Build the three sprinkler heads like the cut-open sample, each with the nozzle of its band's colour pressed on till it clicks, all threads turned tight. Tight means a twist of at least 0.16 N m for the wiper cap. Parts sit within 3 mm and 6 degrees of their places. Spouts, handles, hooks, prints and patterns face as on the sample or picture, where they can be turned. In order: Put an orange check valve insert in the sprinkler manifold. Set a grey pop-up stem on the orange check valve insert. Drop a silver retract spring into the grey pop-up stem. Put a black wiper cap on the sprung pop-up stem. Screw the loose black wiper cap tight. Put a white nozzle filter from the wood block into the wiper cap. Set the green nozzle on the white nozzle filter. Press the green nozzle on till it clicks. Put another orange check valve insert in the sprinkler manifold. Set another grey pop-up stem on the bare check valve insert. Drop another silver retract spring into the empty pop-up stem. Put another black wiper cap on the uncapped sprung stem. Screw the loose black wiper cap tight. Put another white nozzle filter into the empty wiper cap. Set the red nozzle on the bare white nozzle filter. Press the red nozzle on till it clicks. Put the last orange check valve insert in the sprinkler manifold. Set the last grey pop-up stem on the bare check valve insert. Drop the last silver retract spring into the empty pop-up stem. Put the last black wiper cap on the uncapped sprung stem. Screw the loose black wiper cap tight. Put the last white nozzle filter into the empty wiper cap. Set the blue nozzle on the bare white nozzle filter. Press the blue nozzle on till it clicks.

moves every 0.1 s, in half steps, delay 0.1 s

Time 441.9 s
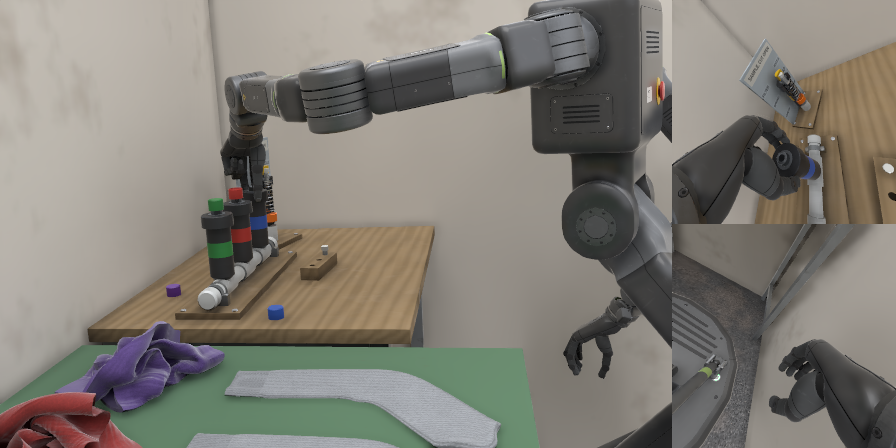C512 R634680644500600500414500551039t515520624i521574626m504575625r488575622l472577609e688564617 L457560611500600500524500403046t515485625i524424625m506424625r490459558l479459553e498514521

L496500502500598500500
L496500502500596500500
L498500501500570500500
L498500501500536500500
hold
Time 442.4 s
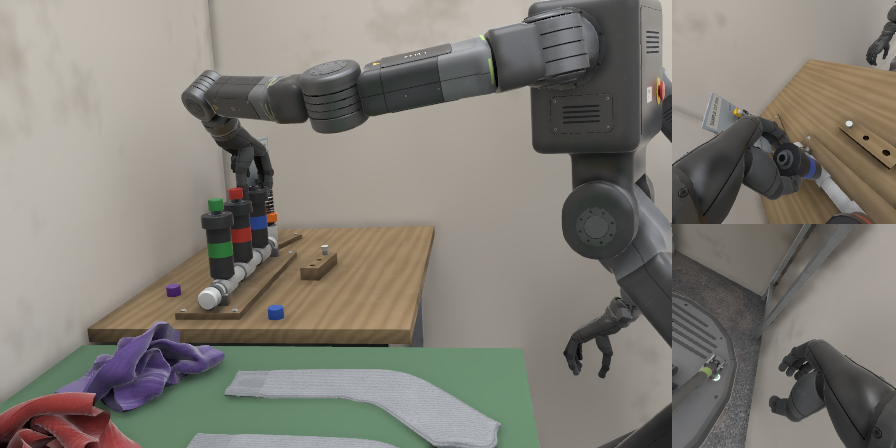C512 R634680644500600500414500551039t515520624i521574626m504575625r488575622l472577609e688564617 L457560611500600500451500413046t517485625i524424625m506424625r490458556l478458551e498514542

Lt498477495r500499500
hold
L496500502499500498500t498485498i499506499m500506499
L496500502499498498500t500498500i500501500m500501500r500501500
L496500502499496498500t500501500i500499500m500499500
